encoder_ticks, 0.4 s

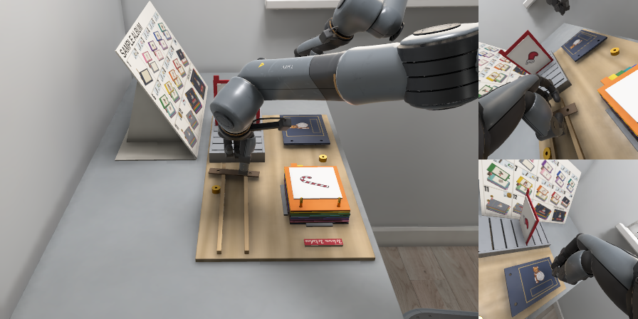R joints 72 78 -94 132 43 -84 125, 510 -241 140, -1 1 -100, 72 -69 -1, 0, tips 16 42 123, 24 53 125, 6 51 124, -13 41 61. L joints 75 24 -86 56 119 -43 -52, 643 -32 36, -1 -1 -100, -15 99 -1, 11, tips 17 -27 108, 26 -65 109, 6 -44 75, -13 -40 66. Torso joints 671. Base. Camera 551 816 582, 10 -84 -53, -99 -11 -1
2866,2933,977,3553,2532,1091,3469,0,16,42,123,24,53,125,6,51,124,-13,41,61,2906,2323,1067,2686,3406,1557,1454,11,17,-27,108,26,-65,109,6,-44,75,-13,-40,66,671,0,0,2048

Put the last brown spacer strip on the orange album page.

2866,2933,977,3553,2533,1091,3468,0,17,45,122,24,50,125,6,50,124,-14,41,61,2894,2307,1076,2658,3403,1552,1438,12,17,-27,108,26,-65,109,6,-44,74,-13,-40,66,671,0,0,2048
